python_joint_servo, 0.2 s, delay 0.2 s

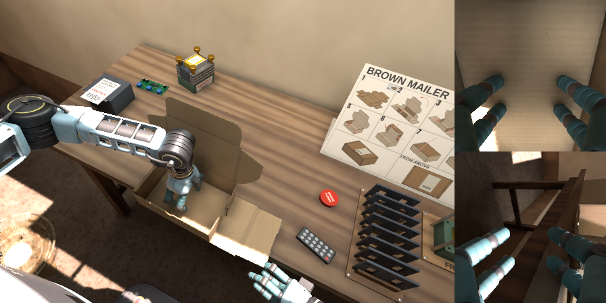R joints 85 85 -138 102 -3 47 43, 336 -262 804, 21 88 -42, 10 41 91, 40, tips 18 -30 130, 19 26 130, -19 26 130, -19 -27 130. L joints 77 19 -90 96 -103 86 75, 426 9 857, 0 0 -100, 100 -3 0, 55, tips 18 36 131, 19 -36 131, -19 -36 131, -19 36 131. Torso joints 675. Base. Camera 172 -205 1512, 55 22 -81, 43 -90 5
right.servo_j([1.482, 1.489, -2.401, 1.781, -0.050, 0.819, 0.746])
right.gripper.move(0.040)
right.move_thumb(0.018, -0.030, 0.130)
right.move_index(0.019, 0.026, 0.130)
right.move_middle(-0.019, 0.026, 0.130)
right.move_ring(-0.019, -0.027, 0.130)
left.servo_j([1.340, 0.334, -1.578, 1.669, -1.797, 1.507, 1.317])
left.gripper.move(0.055)
left.move_thumb(0.018, 0.036, 0.131)
left.move_index(0.019, -0.036, 0.131)
left.move_middle(-0.019, -0.036, 0.131)
left.move_ring(-0.019, 0.036, 0.131)
torso.move(0.675)
base.move(0.000, 0.000, 0.000)

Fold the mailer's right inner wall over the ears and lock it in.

right.servo_j([1.653, 1.582, -2.236, 1.970, -0.434, 0.942, 1.211])
right.gripper.move(0.050)
right.move_thumb(0.018, -0.033, 0.131)
right.move_index(0.019, 0.033, 0.131)
right.move_middle(-0.019, 0.035, 0.132)
right.move_ring(-0.019, -0.033, 0.131)
left.servo_j([1.324, 0.333, -1.592, 1.657, -1.810, 1.489, 1.311])
left.gripper.move(0.058)
left.move_index(0.019, -0.038, 0.133)
left.move_middle(-0.019, -0.036, 0.132)
torso.move(0.674)
